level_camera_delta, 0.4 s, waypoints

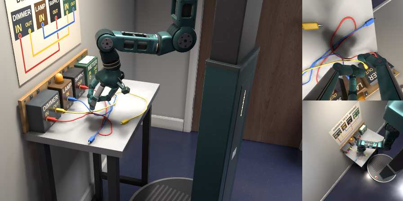R -183 595 1069, -45 89 -13, -85 -46 -24, 30, tips 0 22 124, 20 12 153, -20 12 153. Base. Camera 672, 1 47 88, 100 -3 0

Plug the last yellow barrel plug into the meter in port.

R583514511503444497499i501500499m500500500 B500500500
